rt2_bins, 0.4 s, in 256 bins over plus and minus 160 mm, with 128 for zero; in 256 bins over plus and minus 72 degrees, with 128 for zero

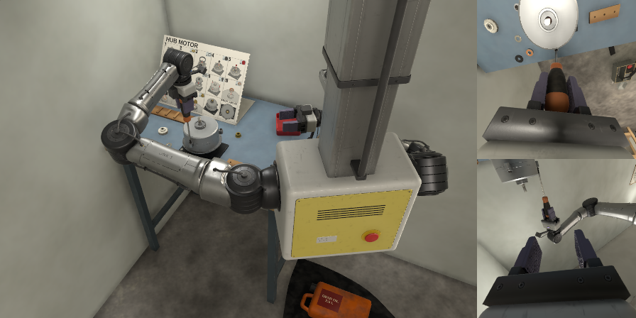R 452 63 1008, -3 100 0, -100 -3 0, 56. L 500 402 1069, 0 0 -100, -82 -58 0, 29. Base. Camera -668 272 1922, 72 -3 -69, -8 -100 -4

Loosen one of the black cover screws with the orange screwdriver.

0 128 128 128 128 128 128 104 128 128 128 128 128 131 193 128 128 128
